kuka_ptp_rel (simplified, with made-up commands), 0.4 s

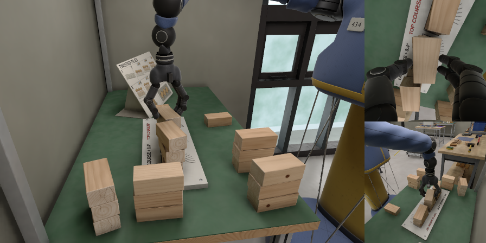R joints 109 36 -120 103 -69 11 -31, 767 -219 155, -1 0 -100, -99 -11 1, 63, tips 0 -43 177, 15 42 178, -15 42 178. Torso joints 644. Base. Camera 961 539 486, -29 -86 -43, -95 32 0

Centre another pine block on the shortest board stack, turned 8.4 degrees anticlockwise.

PTP_REL {A1 0.27, A2 0.07, A3 0.14, A4 0.17, A5 -0.23, A6 0.19, A7 0.08}
GRIP(85.8)
SET_thumb({thumb_x 0.0, thumb_y -8.6, thumb_z -0.1})
SET_index({index_x 0.0, index_y 8.0, index_z 0.0})
SET_middle({middle_x 0.0, middle_y 7.4, middle_z 0.0})
